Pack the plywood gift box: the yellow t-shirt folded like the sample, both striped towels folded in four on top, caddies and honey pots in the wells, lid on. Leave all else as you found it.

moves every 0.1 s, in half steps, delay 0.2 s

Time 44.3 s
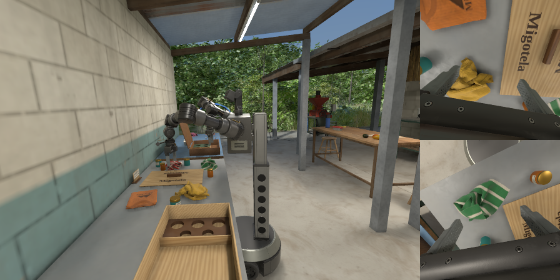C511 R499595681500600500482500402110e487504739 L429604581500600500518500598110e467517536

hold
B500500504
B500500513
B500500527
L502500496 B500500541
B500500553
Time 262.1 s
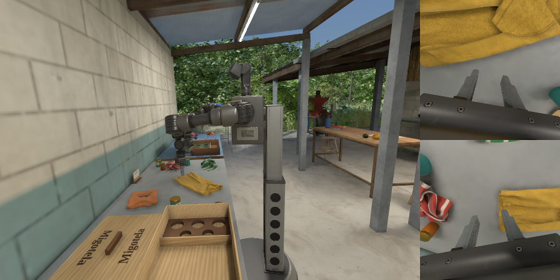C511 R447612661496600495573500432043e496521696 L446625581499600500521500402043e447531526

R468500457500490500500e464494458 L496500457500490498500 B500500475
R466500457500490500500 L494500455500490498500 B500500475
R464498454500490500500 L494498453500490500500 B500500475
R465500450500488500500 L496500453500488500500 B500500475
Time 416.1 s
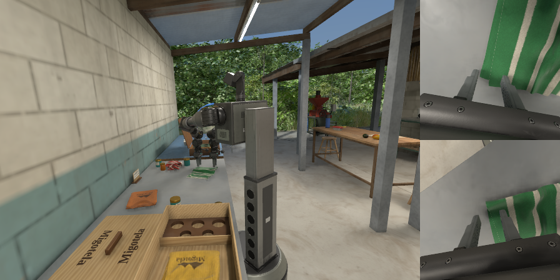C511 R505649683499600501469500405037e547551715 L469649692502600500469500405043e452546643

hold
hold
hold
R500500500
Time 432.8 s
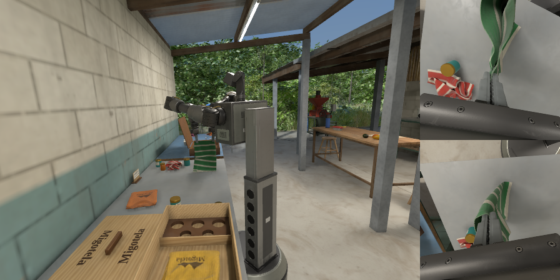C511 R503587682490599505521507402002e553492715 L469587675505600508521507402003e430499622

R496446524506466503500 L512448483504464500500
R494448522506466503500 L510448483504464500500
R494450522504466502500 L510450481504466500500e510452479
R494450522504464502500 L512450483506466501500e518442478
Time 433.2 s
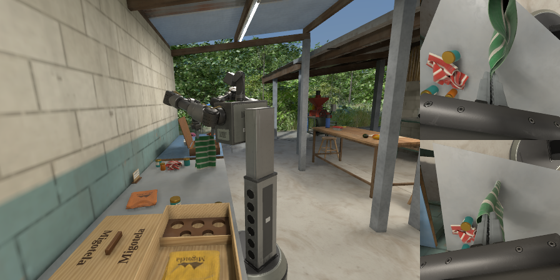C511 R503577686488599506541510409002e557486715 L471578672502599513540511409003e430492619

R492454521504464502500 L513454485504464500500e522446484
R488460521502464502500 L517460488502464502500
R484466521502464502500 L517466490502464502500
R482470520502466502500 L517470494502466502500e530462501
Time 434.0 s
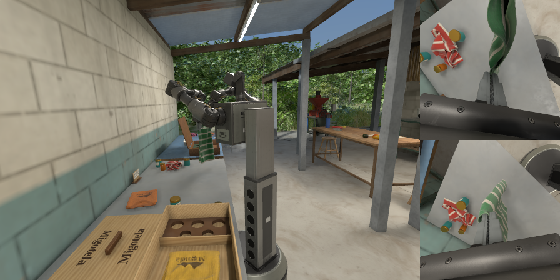C511 R497561695482598502579515441002e566477714 L476561667493598516579515440003e440473615

R484474517500470502500e504498500 L515474493502468500500
R487480515500474502500 L513480495500474500500
R489484511500480502500 L508484497500480500500e520482500
R493488505502486500500 L508488497500486502500e520480498
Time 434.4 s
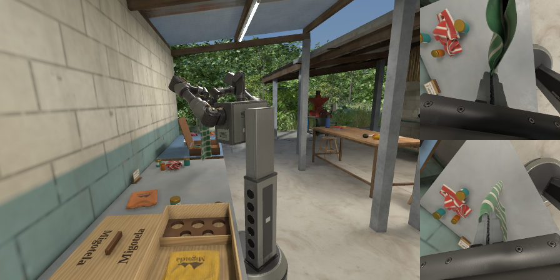C511 R495556698481598499590517459002e567476714 L480556665489598515590517459003e445469615

R498494502 Le512486497
R500498500500498500500
hold
L498500502
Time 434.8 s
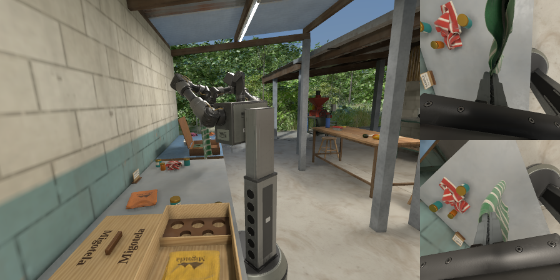C511 R493554699481598498593517467002e567476713 L481554665487598514593517466003e448466615

hold
hold
hold
hold
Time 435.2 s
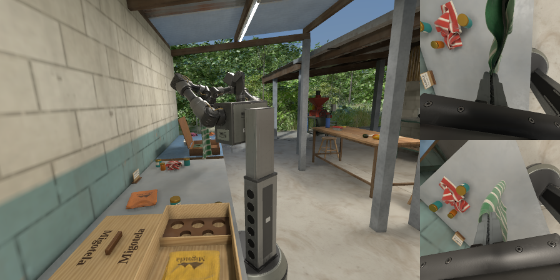C511 R493554699481598497593517467002e567476713 L481554665487598513593517466003e448466615

hold
hold
hold
hold
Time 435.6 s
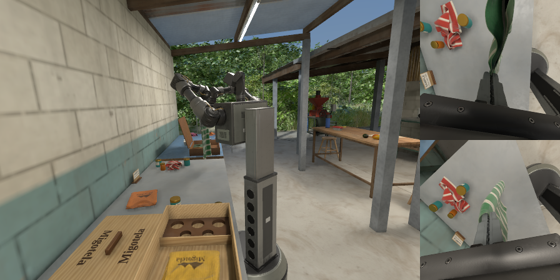C511 R493554699481598497593517467002e567476713 L481554665487598514593517466003e448466615

hold
hold
hold
hold
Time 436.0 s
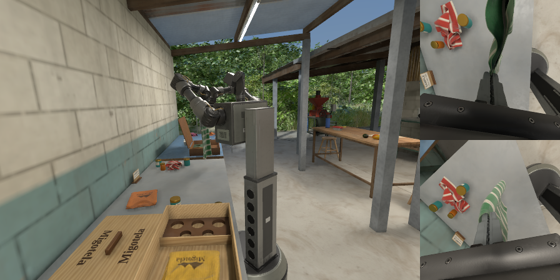C511 R493554699481598497593517467002e567476713 L481554665487598514593517466003e448466615

hold
hold
hold
R512496503 L512496503
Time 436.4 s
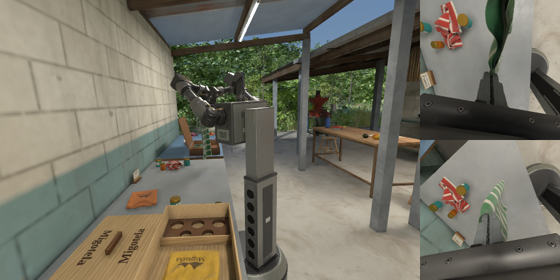C511 R493554699481598497593517467002e567476713 L481554665487598514593517466003e448466615

R526492506 L526494506
R545486512 L545490512
R557482515 L559488516
R564480520 L565486518502498500500
R565480518 L564486520
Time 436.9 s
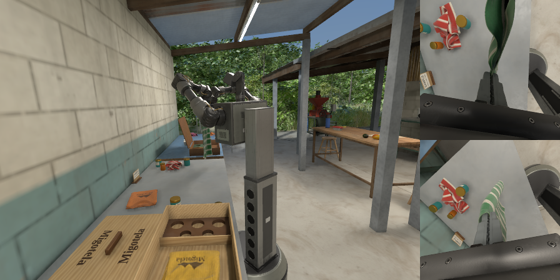C511 R499552701481598497593517467002e574475716 L486553666487598514593517466003e453465619

R563480518 L563486518
R561480518 L561486518500500498500e554488521
R561480518 L561486516
R561482518e562488502 L561486518
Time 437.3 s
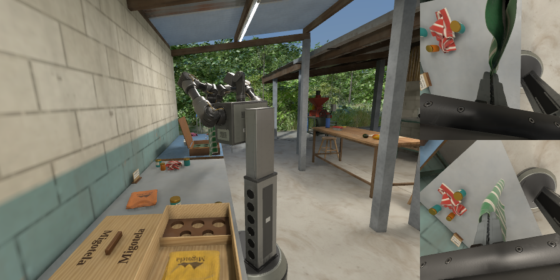C511 R511548704480598497593518467002e587473718 L499550670486598514593518467003e463463624

R555484515 L557488515
R547486512 L547490514
R533490509 L533494509
R522492506 L522496506
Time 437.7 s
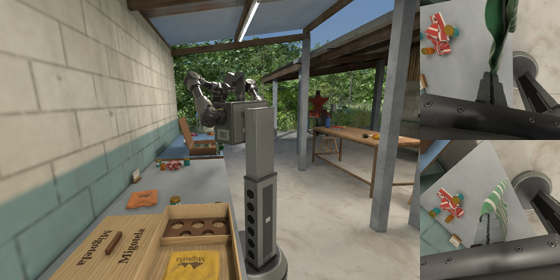C511 R522545708480598497593518467002e598472719 L510548673487598514593517467003e473461627

R510496503 L510498503
L502498500
R500500500502500500500
hold
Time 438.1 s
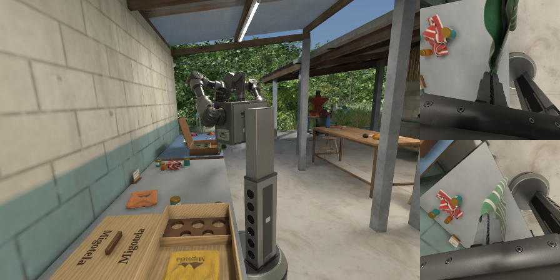C511 R526544709481598497593517467002e601472719 L514547675487598514593517467003e476461628

hold
hold
hold
B498500500
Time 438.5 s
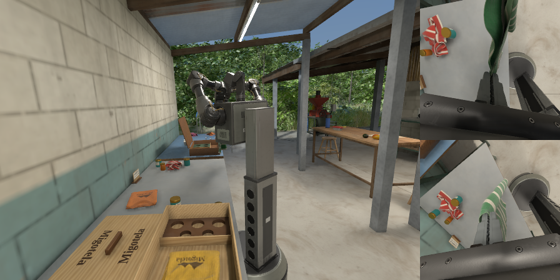C511 R526544709481598498593518467002e601472719 L514547674487598514593517467003e475461628

B489500500
B476500501
B463500504
B452499507
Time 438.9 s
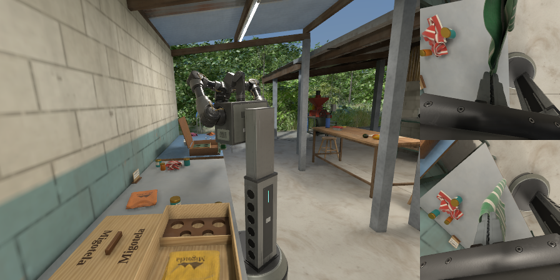C511 R528544708481598498592517466002e606472715 L515547674488598514593516466003e478461625

B442499506
B437499505
B435499503
B436499503
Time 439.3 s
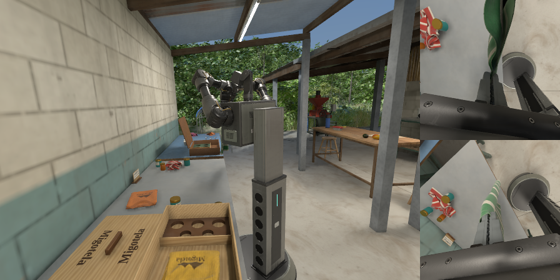C511 R541544690481598498593518467002e618472697 L529547655487598514593517467003e492461606

B441499502
B448499501
B458499500
B471499500
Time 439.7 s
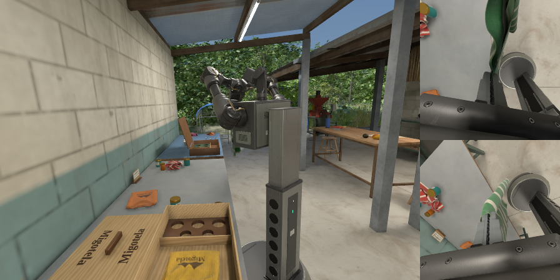C511 R556544669480598498593518467002e632472677 L544547634487598514593517467003e507461585

B485499499
B496499500
B501499503
B501499510
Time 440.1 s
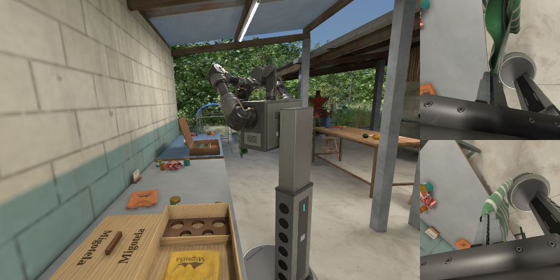C511 R562543659480598498593518468002e637472671 L550546625487598515593518468003e512461579

B500499518
B500499525
R499496492 B500499530
B500499535
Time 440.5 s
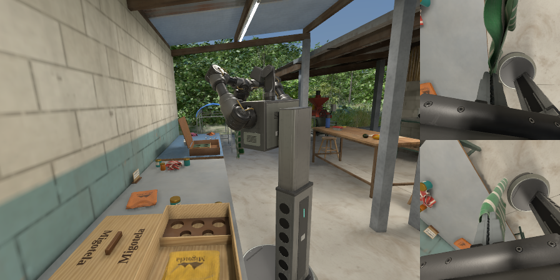C511 R557544660481598497594518471002e631472673 L547547625486598513594517471003e510461575

B500499541
B500499546
L498500498 B500499552
R500498496500498500500 B500499557
